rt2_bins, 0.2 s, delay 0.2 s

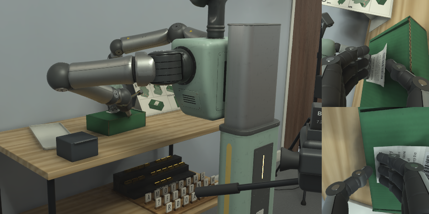R 686 -7 852, 13 1 -99, -99 -8 -13, 8, tips 0 -14 145, 23 11 147, 0 12 147, -23 12 147. L 586 -9 877, 69 -62 -36, -52 -10 -85, 27, tips 0 26 145, 23 -19 146, 0 -19 146, -23 -19 147. Base. Camera -892 1175 1302, 70 -68 -22, -69 -72 1

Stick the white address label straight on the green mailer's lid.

0 128 128 128 128 128 128 221 128 128 128 128 128 128 128 128 128 128 128 128 129 128 128 128 128 128 210 128 127 128 128 128 128 128 128 128 128 128 128 128 128 128
